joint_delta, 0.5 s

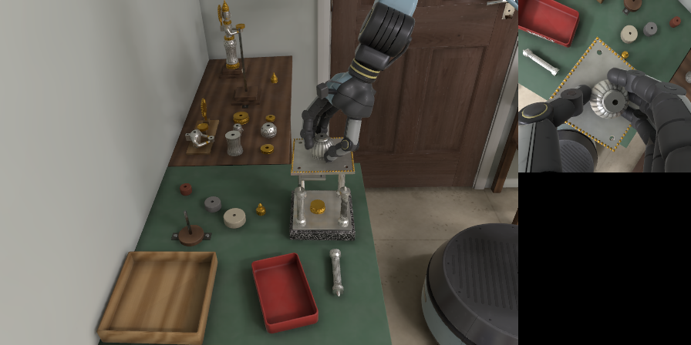R joints 21 54 82 112 96 -58 -43, 655 384 238, 39 20 -90, 70 -70 15, 49, tips 0 -30 175, 30 12 173, 0 42 178, -30 34 179. Torso joints 509. Camera 511 1175 808, 28 -73 -62, -95 -30 -8

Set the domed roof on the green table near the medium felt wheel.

R520511518433534476415485t500531487i500500500m500477495r500476493 T501
